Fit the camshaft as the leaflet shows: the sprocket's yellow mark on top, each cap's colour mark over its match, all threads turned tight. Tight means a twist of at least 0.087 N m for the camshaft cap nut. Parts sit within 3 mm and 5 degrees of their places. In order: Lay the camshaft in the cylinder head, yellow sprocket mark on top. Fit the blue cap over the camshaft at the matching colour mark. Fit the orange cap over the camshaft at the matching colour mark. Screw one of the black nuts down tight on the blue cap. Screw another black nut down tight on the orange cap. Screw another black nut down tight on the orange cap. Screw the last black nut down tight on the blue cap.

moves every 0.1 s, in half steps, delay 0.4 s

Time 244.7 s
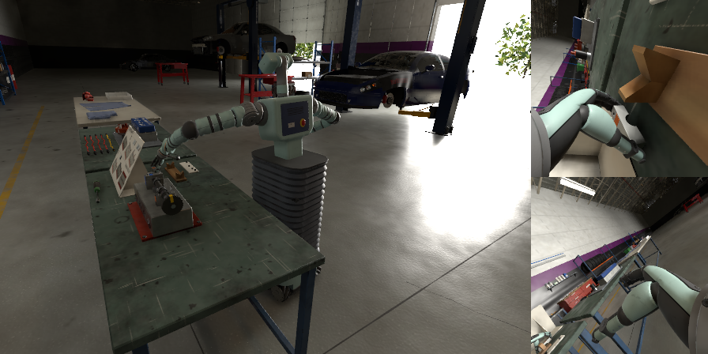C522 R518629782415505448448491585081t513490603i518589604m503590605e625596760 L339663664461588473556500417074t512507604i517421605m503421605e412587609

Le520552502
Le520546504
hold
hold
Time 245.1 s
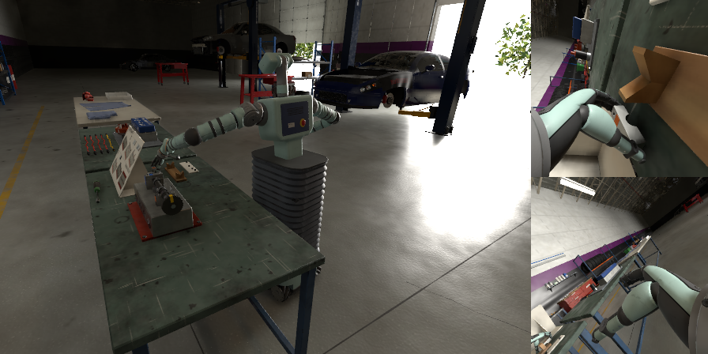C522 R518629782415505448448491585081t513490603i518589604m503590605e625596760 L339663664461588473556500417074t512508604i517421605m503421605e415595607

hold
L499478498
L501452496
L506422494i500515500m501507499
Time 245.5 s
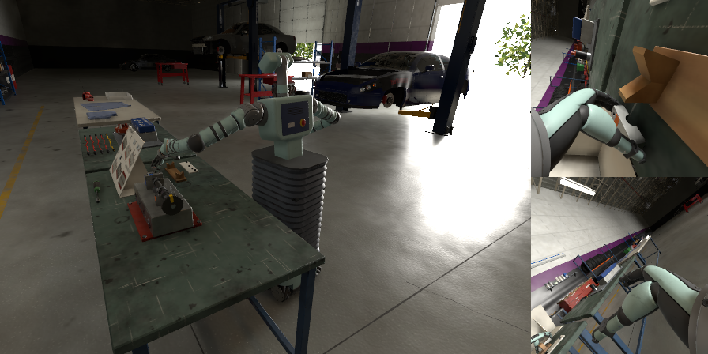C522 R518629782415505448448491585081t513490603i518589604m503590605e625596760 L339663664461588473556500417074t512508604i517421605m503421605e419603607

L516400491
L524390484499498503500
L532388475
L536390468499500503500
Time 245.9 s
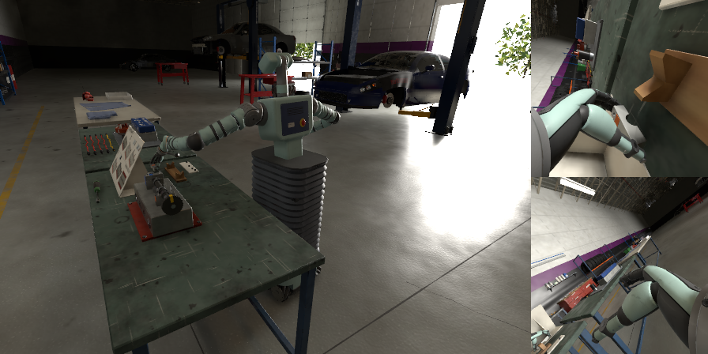C522 R518629782415505448448491585081t513490603i518589604m503590605e625596760 L339656664461588473556500417074t513508604i517421605m503421605e419601605

L538392461499498503500
L540396454499492503500e523394453
L541400451499486504500e532384462
L540412456499486503500e535434464
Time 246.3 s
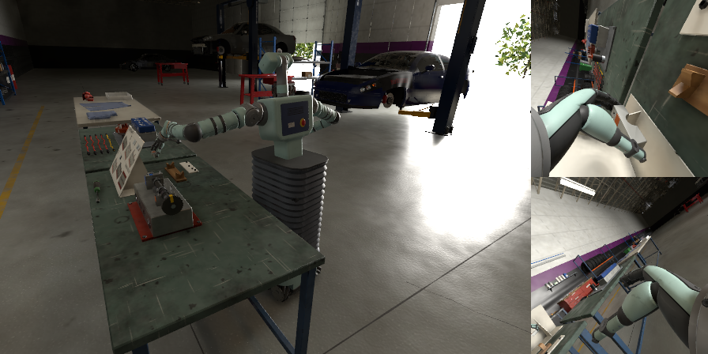C522 R518629782415505448448491585081t513490603i518589604m503590605e625596760 L345633660460587472557500418074t513507604i518421605m504420605e418587595

L542422459499486503500e533504460
L540422447499482503500
L540418435499480503500t499480503m500508500
L544418427499478504500
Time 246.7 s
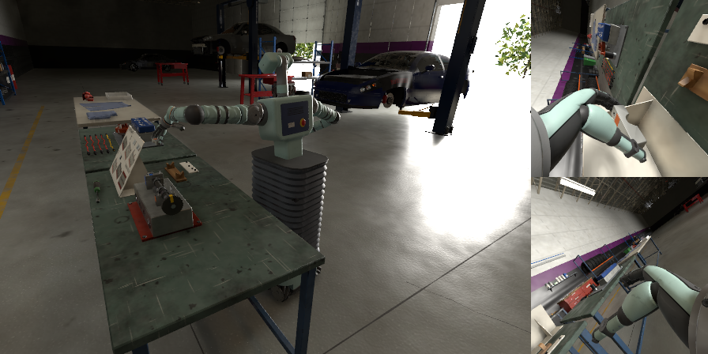C522 R518629782415505448447491585081t513490603i518589604m503590605e625596760 L353611650459586469562502422074t513507604i518421605m504420605e424563585

L548424422499474504500
L549430417501472502500
L548434413501472502500
L546442408501472502500
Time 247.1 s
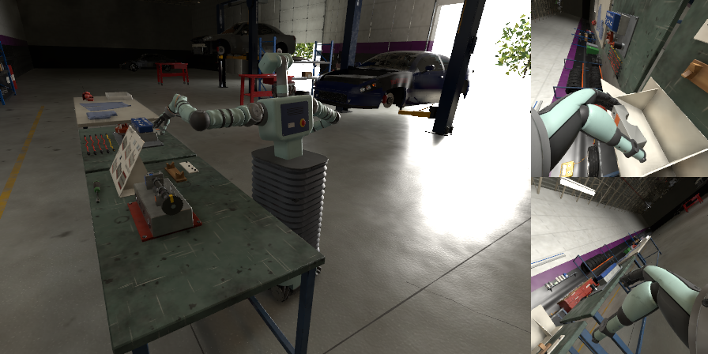C522 R518629782415505448448491585081t513490603i518589604m503590605e625596760 L362595638461585464572503430074t513507604i518421605m504420605e432568576

L547452403501470502500
L547460399501468502500
L546468395500466500500
L544478394502466499500
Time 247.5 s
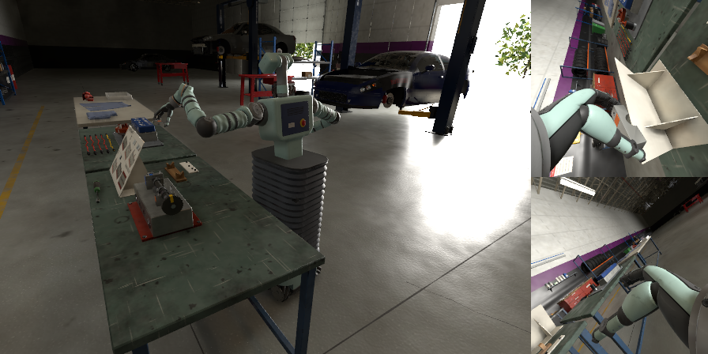C522 R518629782415505448448491585081t513490603i518589604m503590605e625596760 L373580620467585458584506445073t513507604i518421605m503420605e440574569

L541488392502466499500
L540498389502466499500
L538506389502466499500e555528482
L535516388501464497500e551534488
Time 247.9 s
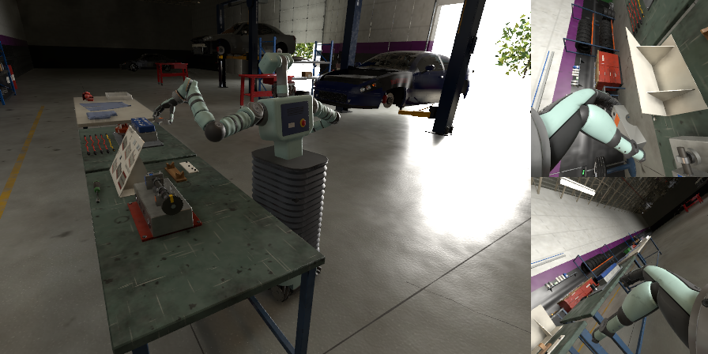C522 R518629782415505448448491585081t513490603i518589604m503590605e625596760 L383573598477585453594507466073t513507604i518421605m503420605e450577562

L532526389503464497500e544538494
L528536392503466497500e545534496
L525544395503466497500e542534499
L522552398503466497500e535538504
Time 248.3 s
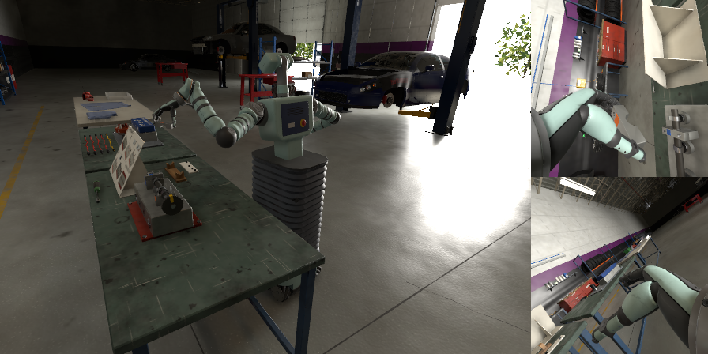C522 R518629782415505448448491585081t513490603i518589604m503590605e625596760 L392574574489586451599508491073t513506604i518421605m503420605e462582558

L521560401501468496500
L518566406501468496500
L513572410501468497500
L510578415501470497500
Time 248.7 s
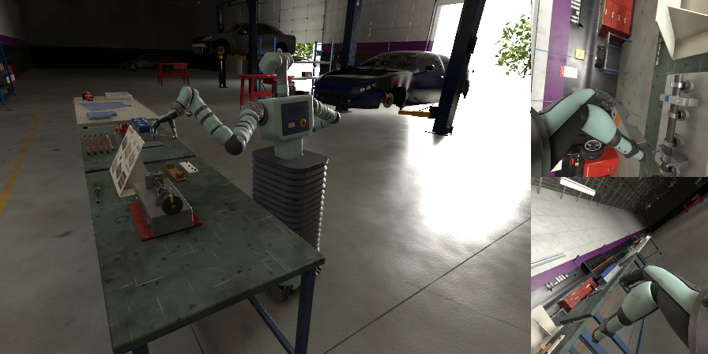C522 R518629782415505448448491585081t513490603i518589604m503590605e625596760 L398583551503588452598505516073t512506604i518421605m503420605e472590557

L510582421501472496500t500482503i500516501
L508578434501476496500
L507568449499484498500
L506546467500492500500
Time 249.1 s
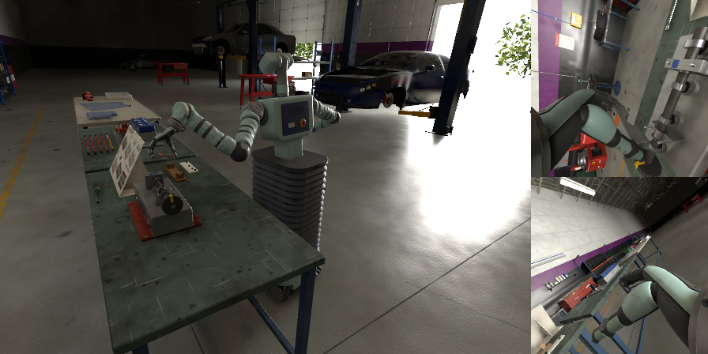C522 R518629782415505448448491585081t513490603i518589604m503590605e625596760 L401598531516588456592502539073t512506604i518421605m503420605e476598559

L503522484
hold
L502500499
hold
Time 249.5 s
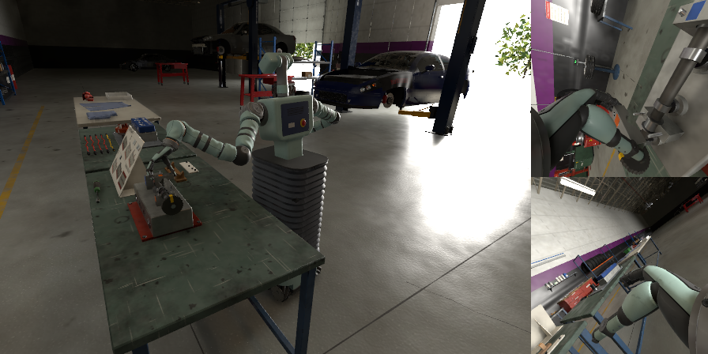C522 R518629782415506448448491585081t513490603i518589604m503590605e625596760 L403614518525588460585500553074t512507604i518421605m504421605e478603561

hold
hold
hold
Lt501481503i499516500
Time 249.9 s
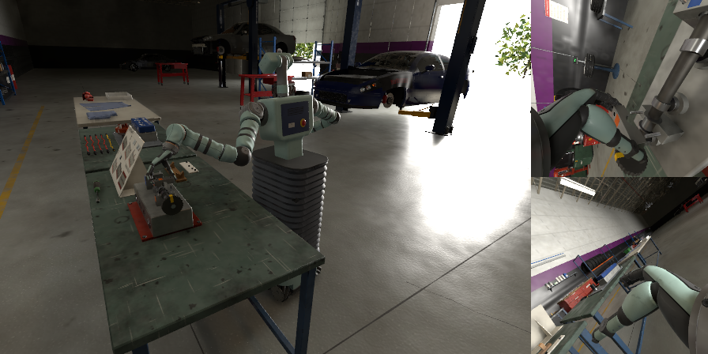C522 R518629782415505448448491585081t513490603i518589604m503590605e625596760 L404616517525588460585500553074t512507604i518421605m504421605e478604562

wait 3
L500500500
L500504500
L500508500503502501500
L500508500
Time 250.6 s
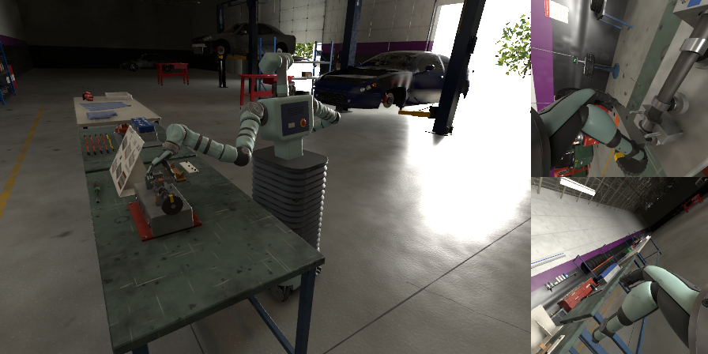C522 R518629782415505448448491585081t513490603i518589604m503590605e625596760 L404616517525588460585500553073t513507604i518421605m504421605e478604562

L500508500
L500508500
L500508500
L502506499
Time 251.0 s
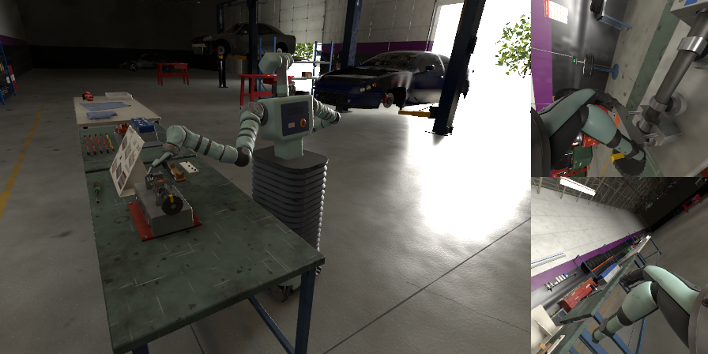C522 R518629782415505448448491585081t513490603i518589604m503590605e625596760 L403618516524589461585500552073t513507604i518421605m504421605e479605562

L502506499
L502508499
L502510499
L500508500
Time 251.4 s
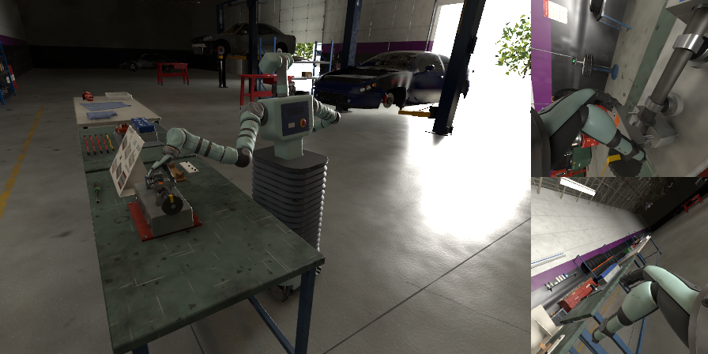C522 R518629782415505448448491585081t513490603i518589604m503590605e625596760 L403620516524589461585500552073t513507604i518421605m504421605e479606562

L500508500
L502508499
L503508501
L501508502
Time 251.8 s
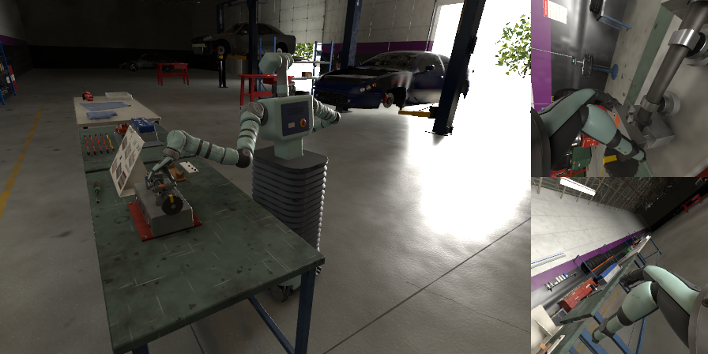C522 R518629782415505448448491585081t513490603i518589604m503590605e625596760 L403623516524589461585500552073t513507604i518421605m504421605e480607563

L500508500
L500508500
L500508500
hold
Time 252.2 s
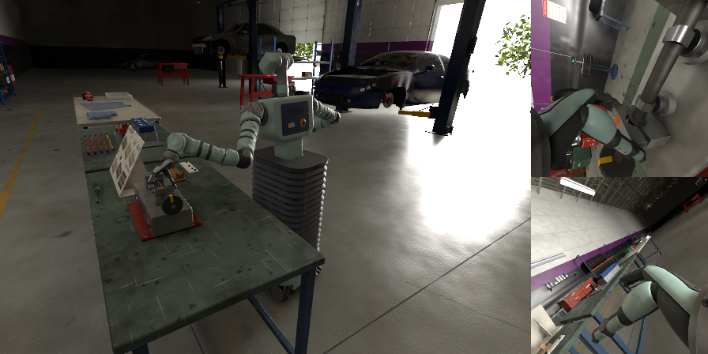C522 R518629782415505448448491585081t513490603i518589604m503590605e625596760 L403625516524589461585500552073t513507604i518421605m504421605e480608563

hold
L502502499502500499500
hold
hold
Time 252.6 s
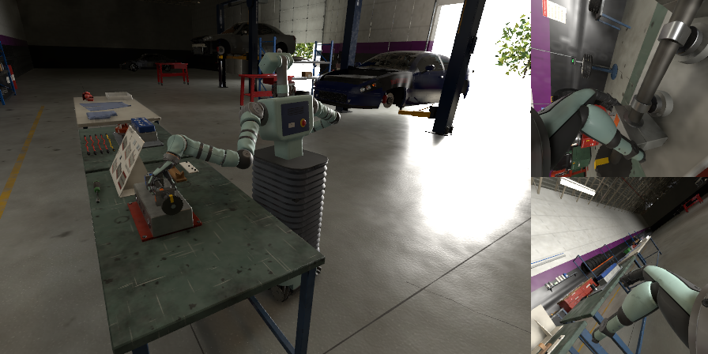C522 R518629782415505448448491585081t513490603i518589604m503590605e625596760 L403627516524589461585500552073t512507604i518421605m503421605e480608564

L500498500
Lt502483503m500508500
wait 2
L500498500
hold
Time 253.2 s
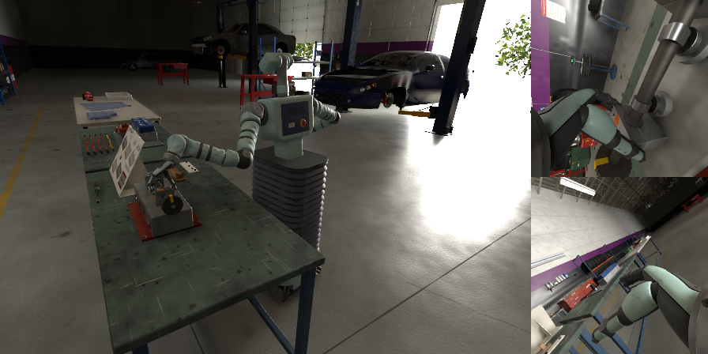C522 R518629782415505448448491585081t513490603i518589604m503590605e625596760 L403627516524589461585499552073t512507604i518421605m503421605e480608564

hold
hold
hold
Lt500491502i500508501m500504500
Lt500499500i500500501m500501500
Lt500501500i500499500m500499500
Lt500501500i500499500m500498500
Lt500501500i500498500m500498500
Lt501501500i500498500m500497500
Li500492499m500492500
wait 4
